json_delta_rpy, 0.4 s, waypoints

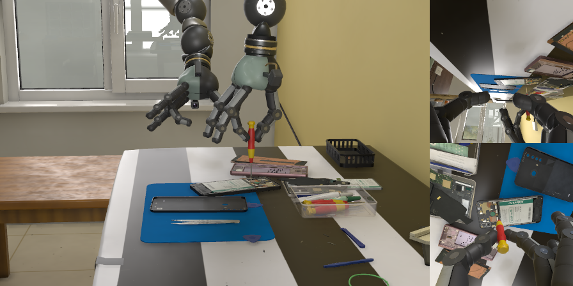R 443 98 806, -9 -1 -100, -94 -33 9, 6, tips 0 -13 144, 23 78 145, 0 10 146, -23 78 145. L 348 270 788, 0 -71 -71, 100 0 0, 29, tips 0 24 129, 23 -102 129, 0 -23 131, -23 -103 129. Base. Camera 321 -1054 1051, 4 97 -22, 100 -4 0

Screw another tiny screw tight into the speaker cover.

{"right": {"position": {"x": -0.1, "y": -5.3, "z": -2.2}, "rotation": {"roll": 0.0, "pitch": 0.0, "yaw": 0.1}, "grip": 0.00, "thumb": {"thumb_x": 0.0, "thumb_y": 18.8, "thumb_z": -9.4}, "index": {"index_x": 0.0, "index_y": -0.3, "index_z": 0.1}, "middle": {"middle_x": 0.0, "middle_y": -28.3, "middle_z": -16.3}, "ring": {"ring_x": 0.0, "ring_y": 0.3, "ring_z": 0.0}}, "left": {"position": {"x": 0.2, "y": -0.2, "z": 0.0}, "rotation": {"roll": 0.1, "pitch": 0.0, "yaw": 0.0}, "thumb": {"thumb_x": 0.0, "thumb_y": -0.1, "thumb_z": 0.1}, "index": {"index_x": 0.0, "index_y": 0.7, "index_z": 0.8}, "middle": {"middle_x": 0.0, "middle_y": -0.1, "middle_z": -0.1}, "ring": {"ring_x": 0.0, "ring_y": 0.1, "ring_z": 0.1}}}
